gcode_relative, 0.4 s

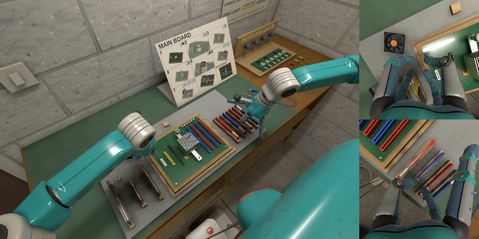R 369 -286 959, 24 14 -96, 6 -99 -13, 13, tips 0 -14 123, 95 0 110, 0 13 123, -90 0 114. L 482 92 964, 31 -9 -95, 37 -91 20, 29, tips 0 21 123, 21 0 123, 0 -21 123, -21 0 123. Base. Camera 158 162 1521, 51 -35 -79, -58 -81 -2

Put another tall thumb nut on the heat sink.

T1 G91 G1 X0.0 Y0.0 Z0.0 A0.0 B0.0 C0.0 S13.0
T2 G91 G1 X-1.9 Y29.6 Z-2.4 A-3.5 B3.3 C31.8 S29.5
